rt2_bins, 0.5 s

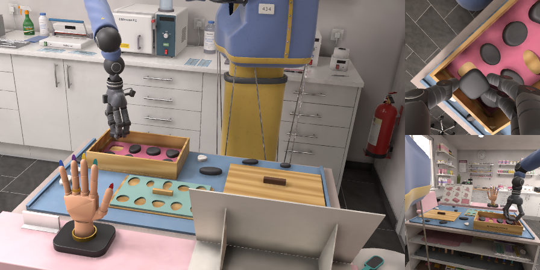R 424 -676 949, 0 0 -100, 86 50 0, 49, tips 0 -36 177, 15 35 178, -15 35 178. Base. Camera 1942 -503 1629, -90 10 -42, 9 99 5

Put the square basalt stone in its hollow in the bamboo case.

0 128 128 87 128 128 131 197 128 128 128 128 128 128 128 128 128 128 128 128
